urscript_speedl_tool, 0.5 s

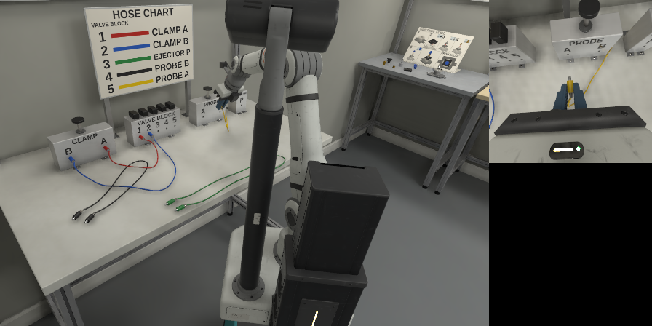R -63 519 1240, -35 86 38, 73 -1 68, 11. Base. Camera 1513, 4 54 84, 100 -7 0

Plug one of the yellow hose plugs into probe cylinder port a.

speedl(in_tool([0.007, 0.001, 0.171, 0.01, 0.00, -0.02]), a=5)
rq_move(255)
set_base([0.000, 0.000, 0.000])
